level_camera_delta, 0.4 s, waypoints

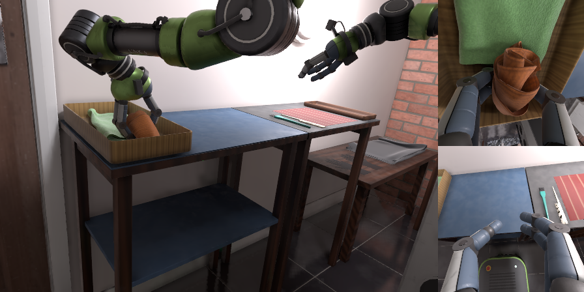R 258 55 869, -46 67 58, 78 -1 63, 30, tips 0 -24 146, 12 23 147, -12 23 147. L -165 215 685, 16 98 13, 76 -20 61, 19, tips 0 18 145, 12 -18 147, -12 -18 147. Base. Camera 1026, 3 32 95, 100 -9 0

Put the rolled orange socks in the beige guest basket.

R500500500500500500499t500500500i500500500m500500500 L500502501500500500498t500499500i500501500m500502499 B500500500
